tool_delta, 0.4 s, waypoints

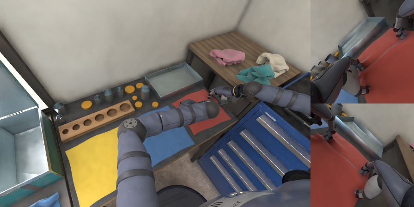R 396 650 522, 0 100 0, -61 0 79, 51, tips 15 13 125, 24 77 125, 7 81 125, -10 40 66, -21 39 60. L 220 650 428, 0 100 1, 40 0 -92, 50, tips 15 -15 124, 24 -77 125, 6 -84 126, -10 -40 66, -21 -39 60. Base. Camera 665, 6 80 60, 100 -8 0

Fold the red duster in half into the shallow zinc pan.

R500498503501500500475t502521496i499487498m499487498r500500497l500500498 L500503505498500500450t503463489i498519496m499522494r500500497l500500497 B500500500
